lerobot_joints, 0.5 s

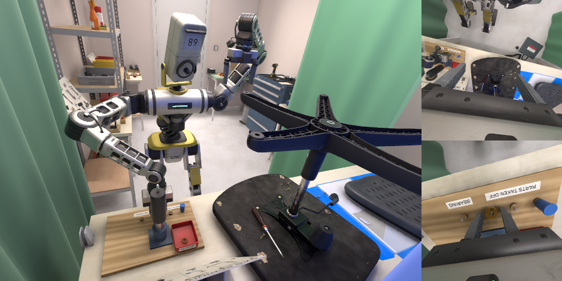R joints 96 34 -123 100 -91 60 -114, 429 -155 39, 0 0 -100, 1 100 0, 39. L joints -3 142 51 96 -27 111 -134, 261 211 533, 0 0 -100, 0 100 0, 110. Torso joints 374. Base. Camera 1002 -207 707, -80 35 -49, 35 93 9
{"right_j1.pos": 95.7, "right_j2.pos": 33.8, "right_j3.pos": -122.9, "right_j4.pos": 100.5, "right_j5.pos": -90.6, "right_j6.pos": 59.9, "right_j7.pos": -114.0, "right_grip.pos": 36, "left_j1.pos": -2.8, "left_j2.pos": 141.7, "left_j3.pos": 51.3, "left_j4.pos": 96.1, "left_j5.pos": -27.2, "left_j6.pos": 111.5, "left_j7.pos": -133.5, "left_grip.pos": 100, "t1.pos": 373.7, "forward.pos": 0.0, "left.pos": 0.0, "turn_left.pos": 0.0}

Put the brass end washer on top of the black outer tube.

{"right_j1.pos": 95.7, "right_j2.pos": 33.8, "right_j3.pos": -122.9, "right_j4.pos": 100.6, "right_j5.pos": -90.7, "right_j6.pos": 59.9, "right_j7.pos": -113.9, "right_grip.pos": 0, "left_j1.pos": -2.8, "left_j2.pos": 141.7, "left_j3.pos": 51.3, "left_j4.pos": 96.1, "left_j5.pos": -27.2, "left_j6.pos": 111.5, "left_j7.pos": -133.5, "left_grip.pos": 100, "t1.pos": 373.7, "forward.pos": -0.1, "left.pos": 0.0, "turn_left.pos": 0.0}
